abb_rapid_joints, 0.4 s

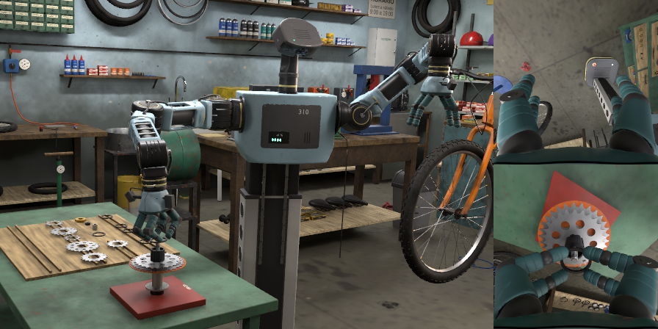R joints 91 62 -102 69 -82 76 46, 535 -440 148, 5 8 -100, -76 65 1, 16, tips 19 -16 109, 19 16 109, -19 18 109, -19 -18 110. L joints 12 128 10 107 133 -98 110, 353 369 444, 0 0 -100, 0 -100 0, 112, tips 19 66 131, 19 -66 131, -19 -66 131, -19 66 131. Torso joints 719. Base. Camera 1918 -508 595, -96 20 -17, 19 98 4
T_ROB_R: MoveAbsJ [90.6,62.1,-102.0,69.5,-81.5,76.1,46.4], vmax, fine, tool0;
T_ROB_R: g_MoveTo 16.3;
T_ROB_R: Set_thumb [18.5,-16.1,109.4];
T_ROB_R: Set_index [18.6,16.3,108.7];
T_ROB_R: Set_middle [-18.6,18.2,109.2];
T_ROB_R: Set_ring [-18.6,-18.1,109.6];
T_ROB_L: MoveAbsJ [11.7,127.9,10.1,106.8,132.9,-98.4,109.5], vmax, fine, tool0;
T_ROB_L: g_MoveTo 111.7;
T_ROB_L: Set_thumb [18.6,66.1,131.1];
T_ROB_L: Set_index [18.6,-66.1,131.0];
T_ROB_L: Set_middle [-18.6,-66.1,131.0];
T_ROB_L: Set_ring [-18.6,66.1,131.1];
Set_torso [719.0];
Set_base [0.0,0.0,0.0];

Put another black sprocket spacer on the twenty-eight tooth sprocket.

T_ROB_R: MoveAbsJ [88.6,61.8,-102.3,69.0,-81.9,73.4,46.3], vmax, fine, tool0;
T_ROB_R: g_MoveTo 1.4;
T_ROB_R: Set_thumb [18.5,-14.1,108.6];
T_ROB_R: Set_index [18.6,13.3,107.7];
T_ROB_R: Set_middle [-18.6,13.0,106.2];
T_ROB_R: Set_ring [-18.6,-12.6,106.1];
T_ROB_L: MoveAbsJ [11.7,128.0,10.1,106.8,132.9,-98.4,109.5], vmax, fine, tool0;
Set_base [-0.1,-0.2,0.0];
